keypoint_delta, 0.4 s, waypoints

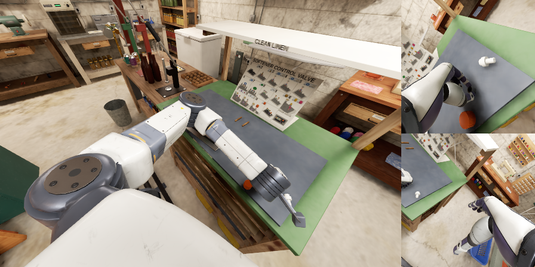R 420 206 -97, 0 100 0, 60 0 80, 96, tips 15 -12 123, 21 106 124, 4 106 125, -13 107 122, -28 104 102. L 257 528 208, -8 98 15, -88 0 -48, 3, tips 15 -35 125, 15 -61 125, 7 -44 73, -10 -41 65, -21 -40 58. Base. Head 37 47. Camera 1401, 0 73 68, 100 0 0

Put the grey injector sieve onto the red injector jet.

L488469518502500500493500498t501493497i501507498m500500496r500500496l500499496 B500500500 E500500
